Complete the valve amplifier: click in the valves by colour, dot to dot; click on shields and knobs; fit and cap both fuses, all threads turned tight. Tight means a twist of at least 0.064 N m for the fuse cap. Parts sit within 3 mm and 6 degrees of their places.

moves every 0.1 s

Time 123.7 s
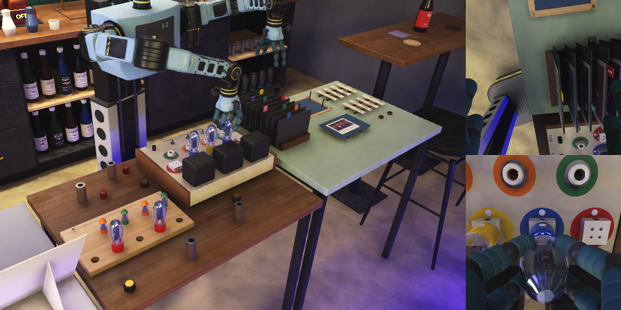C532 R507697605503600500576497566015t520486629i519517630m481518630r481483630e446616563 L548660692500600500554500416112t519566631i519434631m481434631r481566631e508624754

R498498500t499520490i500467481m500467481r500533481
R498499500t500499500i500501500m500499500r500500499
Rt500498500i500502500m500502500r500498500
R499500500t500496500i500504500m500504500r500496500
Rt499492501i500508500m500507500r500493500
R499498500t499489502i500509500m500508500r500491501
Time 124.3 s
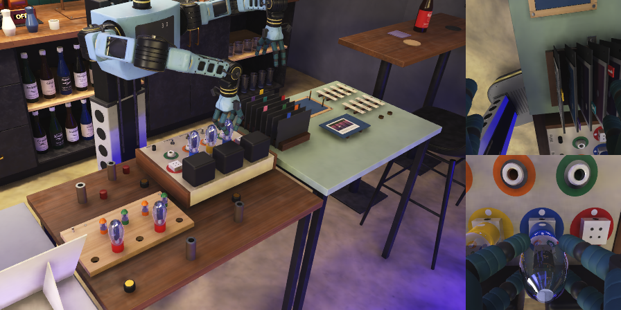C532 R507697605503600500575497566026t520480629i519522631m481523631r481478630e446616563 L548660692500600500554500416112t519566631i519434631m481434631r481566631e507624754

R498487499t498490502m500507500r500492501e499491501
R497474498t499495501i500503500m500503500r500496501
R493457490500501500500t499499500r500499500
R486446480500502500500
R476449462500504500500e464476476
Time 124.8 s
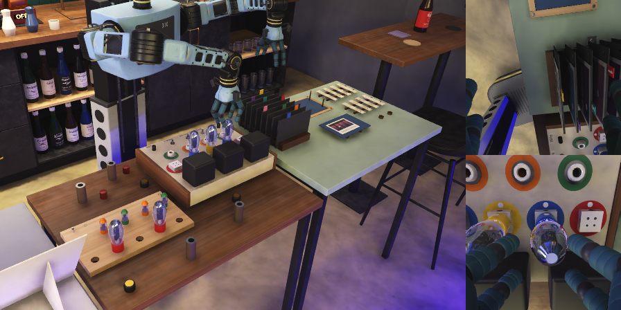C532 R506687603504600500576497565040t519472631i519529631m481529631r481471631e442610560 L548660692500600500554500416112t519566631i519434631m481434631r481566631e507624754

R467461447500505501500e454481471
R460478437500506501500e447490468
R457491432500507501500e445499470
R456501430500508502500e444505473
R456508430500508502500e445510477
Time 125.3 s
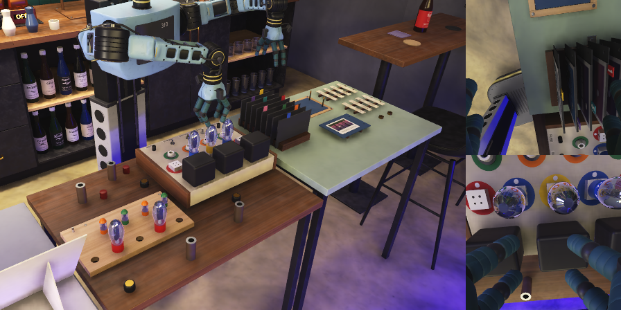C532 R491675576503600500582497558040t518472631i519529631m481529631r481472631e420605546 L547660692500600500554500416112t519566631i519434631m481434631r481566631e507624754

R457513431500508502500e448512482
R457517431500508502500
R457521431499508502500
R456523431499508502500
R457526432499508501500e461516496
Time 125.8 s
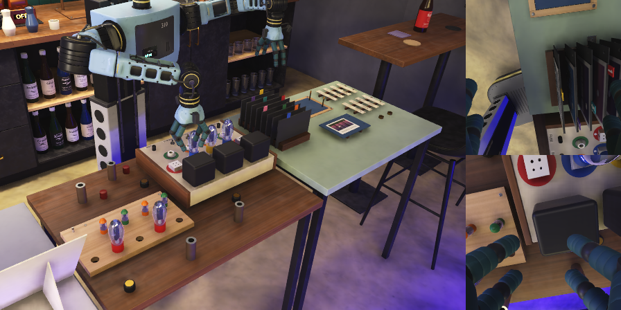C532 R475682547502600500588498548040t518472631i519529631m481529631r481472631e399612539 L547660692500600500554500416112t519566631i519434631m481434631r481566631e507624754

R457528433500508501500
R458530434499507501500
R460531437499506501500
R465530446499505501500
R472526457
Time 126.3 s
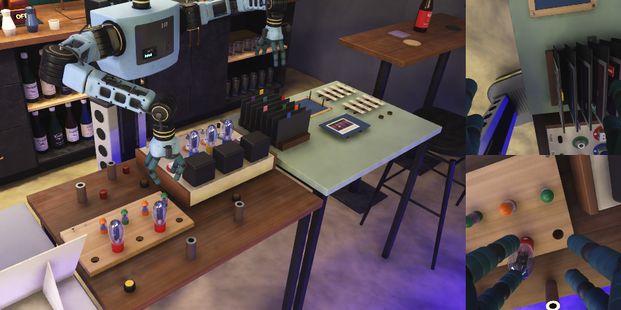C532 R460694519501600501592499539040t518472631i519529631m481529631r481472631e388619538 L547660692500600500554500416112t519566631i519434631m481434631r481566631e507624754

R482517473
hold
R496503496
hold
hold
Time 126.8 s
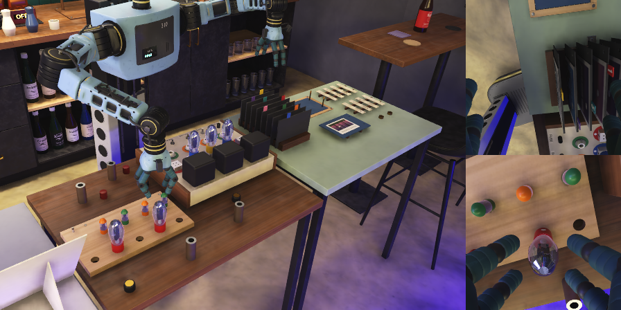C532 R456698512500600500593499538040t518472631i519529631m481529631r481472631e387621538 L547660692500600500554500416112t519566631i519434631m481434631r481566631e507624754

hold
R503505492500501500500e511497499
R506511484
R507523480500502501500
R505532483
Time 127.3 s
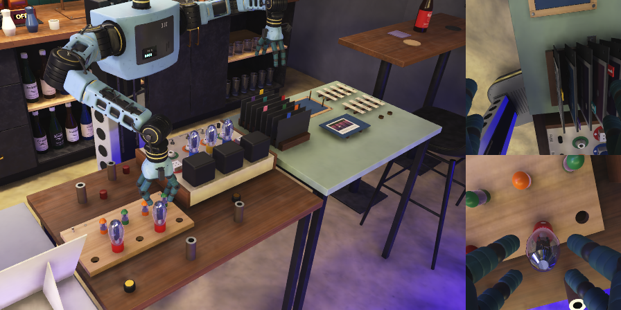C532 R458703507500600501593500536040t518472631i519529631m481529631r481472631e392621538 L547660692500600500554500416112t519566631i519434631m481434631r481566631e507624754

R502534489499502500500
R500530495
R499519499
R499509501
hold
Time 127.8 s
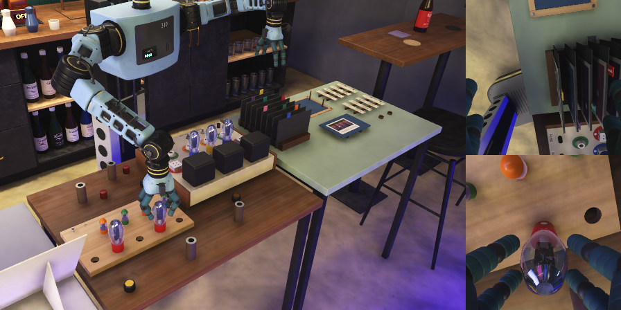C532 R458713505500600500594500535040t518472631i519529631m481529631r481472631e397626538 L547660692500600500554500416112t519566631i519434631m481434631r481566631e507624754

hold
hold
R499501501t500511500i500489500m500488500r500512500
hold
R500501501t500512500i500488500m500488500r500512500
R500501501t500503500i500497500m500498500r500502500
